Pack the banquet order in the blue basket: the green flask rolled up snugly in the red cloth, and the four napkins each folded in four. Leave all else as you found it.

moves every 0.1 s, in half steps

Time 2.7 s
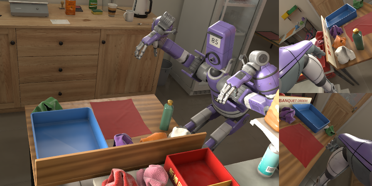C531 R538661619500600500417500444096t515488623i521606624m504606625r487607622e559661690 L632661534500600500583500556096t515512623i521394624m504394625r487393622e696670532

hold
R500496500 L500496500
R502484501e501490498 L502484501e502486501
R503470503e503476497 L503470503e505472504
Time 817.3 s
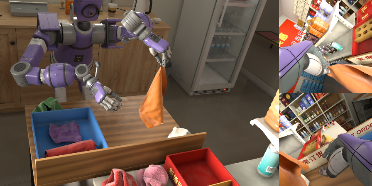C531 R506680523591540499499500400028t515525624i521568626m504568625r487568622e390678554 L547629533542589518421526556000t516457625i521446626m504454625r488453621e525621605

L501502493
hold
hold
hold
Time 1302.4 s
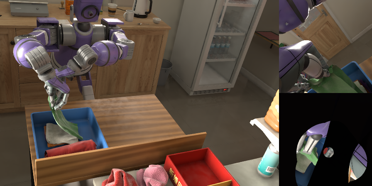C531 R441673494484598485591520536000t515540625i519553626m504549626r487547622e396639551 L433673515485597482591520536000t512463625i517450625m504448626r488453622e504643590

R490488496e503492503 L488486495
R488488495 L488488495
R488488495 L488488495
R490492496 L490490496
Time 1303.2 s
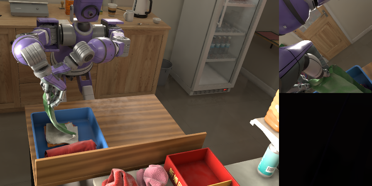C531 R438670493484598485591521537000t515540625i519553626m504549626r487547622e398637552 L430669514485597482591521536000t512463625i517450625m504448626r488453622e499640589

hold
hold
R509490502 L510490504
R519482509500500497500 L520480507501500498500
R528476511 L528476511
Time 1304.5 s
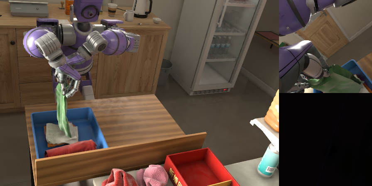C531 R453659499489598486591516537000t515540625i519553626m504549626r487547622e407632554 L444659520489598484592516537000t512463625i517450625m504448626r488453622e511634593

R535482515 L535482515501500496500
R534486513501500498500 L535488515
R532492512503500497500 L534492513
R534494513 L534494513501500498500
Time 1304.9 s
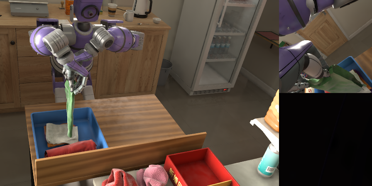C531 R460656501490599487592514537000t515540625i519553626m504549626r487547622e412630555 L452656523491598485592514537000t512463625i517450625m504448626r488453622e517632596

R534496513500500497500 L531496513503500497500
R532496512500500497500 L532496512
R532498512501500496500 L532498512501500498500
R531498511 L532500512501500498500
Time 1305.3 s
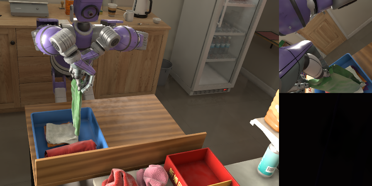C531 R467655504492599487592512537000t515540625i519553626m504549626r487547622e414631555 L459655525492599486592513537000t512463625i517450625m504448626r488453622e522632599

R528500511501500498500 L528500511503500497500e516492512
R526498509501500498500 L526498509
R525500511 L526498509500500497500
R526502509 L526502509
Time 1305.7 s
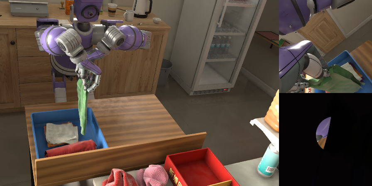C531 R472655506493599488592511537000t515540625i519553626m504549626r487547622e418630556 L464655527494599486592511537000t512463625i517450625m504448626r488453622e526631601

R526506509 L523506510
R525508508 L523510510
R520510507 L520510507
R515512505 L515512505
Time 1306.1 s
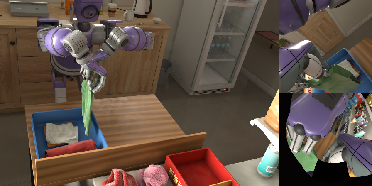C531 R477657508493599488592511537000t515540625i519553626m504549626r487547622e420631557 L469657529494599486592511537000t512463625i517450625m504448626r488453622e530633603

R509514502 L509512502
R503516500 L504514501
R503516500 L503516500
R500518500e484506494 L501520498
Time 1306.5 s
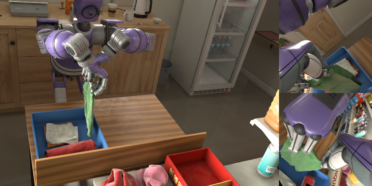C531 R479660508493599488592511537000t515540625i519553626m504549626r487547622e419633556 L470660530495599486592510537000t512463625i517450625m504448626r488453622e531635604

R500520500 L501520498
L500514500
hold
R500500500
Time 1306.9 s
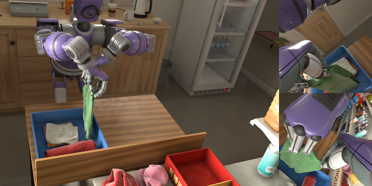C531 R479662508493599488592511537000t515540625i519553626m504549626r487547622e417634555 L471663529494599486592510537000t512463625i517450625m504448626r488453622e532636604

hold
hold
hold
hold
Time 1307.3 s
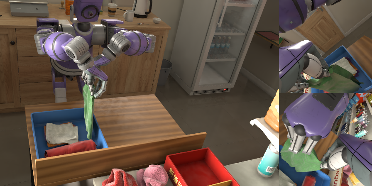C531 R479662508493599488592511537000t515540625i519553626m504549626r487547622e417634555 L471663529494599486592510537000t512463625i517450625m504448626r488453622e532636604

hold
hold
R491506495 L491506495
R482510493 L482512493
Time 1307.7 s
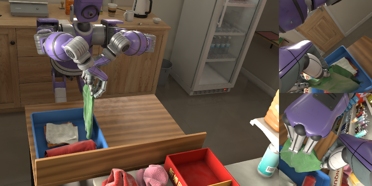C531 R478663508493599488592511537000t515540625i519553626m504549626r487547622e416635555 L470663529494599486592510537000t512463625i517450625m504448626r488453622e532636603

R477512490 L477514490e487500491
R477510490 L477514490e485498490
R477510490 L477512490e484500488
R477510490 L475512492e485504490
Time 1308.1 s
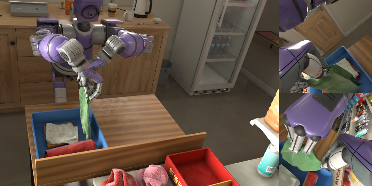C531 R474665506493599488592511537000t515540625i519553626m504549626r487547622e412636553 L465666527495599486592510537000t512463625i517450625m504448626r488453622e529637601

R474508491 L475510489499500502500e485504490
R475508492499500502500 L475508489
R477508490 L474508491499500502500
R475508489500500503500 L475508492500500503500
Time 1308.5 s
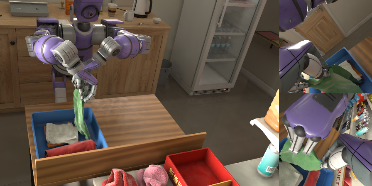C531 R468667504493599487592511537000t515540625i519553626m504549626r487547622e408637552 L460667525494599486592511537000t512463625i517450625m504448626r488453622e525637599

R475508489500500503500 L477510490499500504500
R474508491499500504500 L475508489
R475508492 L474506491497500503500
R475508492497500503500 L475506492
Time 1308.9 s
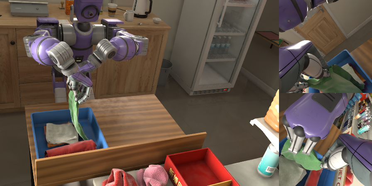C531 R463668502491599487592514537000t515540625i519553626m504549626r487547622e406638552 L455669523491599485592514537000t512463625i517450625m504448626r488453622e522639597

R475508492 L477508490497500503500
R474508491499500504500 L474510491499500504500
R477510490 L475512492
R478512492499500504500 L478512492499500504500
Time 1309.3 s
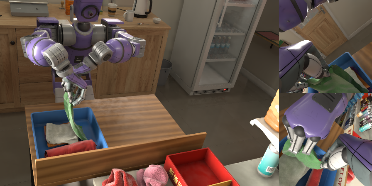C531 R458670500489598486591516537000t515540625i519553626m504549626r487547622e403639552 L450671521489598484592516537000t512463625i517450625m504448626r488453622e519641595

R478514492 L478514492
R475514492497500503500 L478514492497500503500e487502494
R478514492 L475514492
R475512492500500503500 L475510492497500503500
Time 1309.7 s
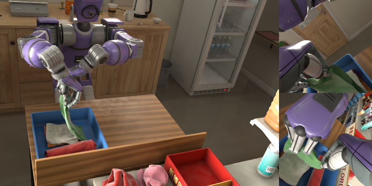C531 R453673498487598485591518537000t515540625i519553626m504549626r487547622e399640551 L445674519487598483591518537000t512463625i517450625m504448626r488453622e516642593

R475510492 L475508492
R475508492 L477506490
R475508492499500502500 L474506491
R474508491 L475508492
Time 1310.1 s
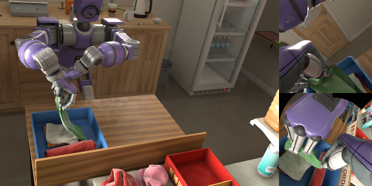C531 R448675497486598485591519537000t515540625i519553626m504549626r487547622e397642551 L440676518486598483591519537000t512463625i517450625m504448626r488453622e512643592

R477510490499500502500 L475510492500500503500
R478512492499500502500 L479512490
R487508494 L487508494499500502500
Re499492502
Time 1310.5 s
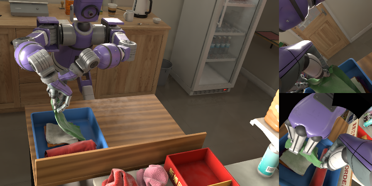C531 R444677495485598484591520537000t515540625i519553626m504549626r487547622e395643551 L435677516485597483591521537000t512463625i517450625m504448626r488453622e508645590

hold
hold
hold
hold
hold
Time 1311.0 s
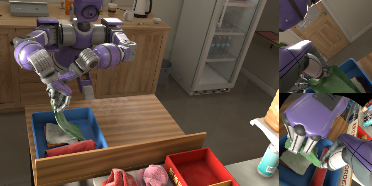C531 R444677495485598484591520537000t515540625i519553626m504549626r487547622e395641551 L435677516485597482591521536000t512463625i517450625m504448626r488453622e508645590

R507488504 L507486504501500498500
R515474507501500498500 L516472506503500497500
R522466508501500496500 L522464508501500496500
R523468510501500496500 L523464510501500496500
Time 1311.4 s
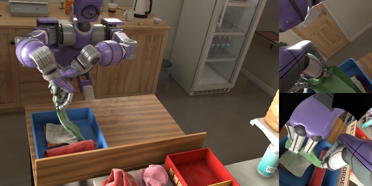C531 R446673496486598485591519537000t515540625i519553626m504549626r487547622e397640551 L438673517487598483591519537000t512463625i517450625m504448626r488453622e509642591

R523468510501500496500 L523464510501500496500e512468510
R525466511504500495500 L523464510503500497500e509472508
R525466511504500495500 L525466511504500495500e508474509
R528466511501500496500 L528466511e512476510
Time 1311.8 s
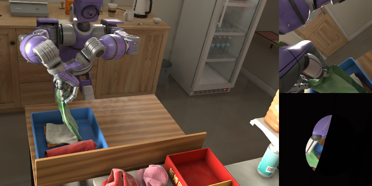C531 R451666498489599487592515537000t515540625i519553626m504549626r487547622e402636552 L443666519490598485592516537000t512463625i517450625m504448626r488453622e511637593

R528466511500500497500 L529466512501500496500e513480509
R528466514501500496500 L528464514501500496500
R531466516 L529466515501500496500
R531466516501500496500 L531466516501500496500
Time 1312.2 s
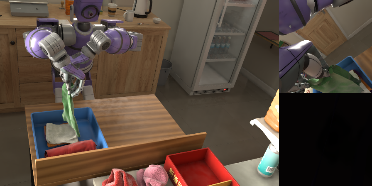C531 R457660500492599487592513537000t515540625i519553626m504549626r487547622e406633553 L449659522492599485592513537000t512463625i517450625m504448626r488453622e515633595

R532466518501500496500 L531468516501500496500
R531468516503500497500 L531468516504500495500
R531470516503500497500 L530470518
R532472518501500496500 L532470518503500497500
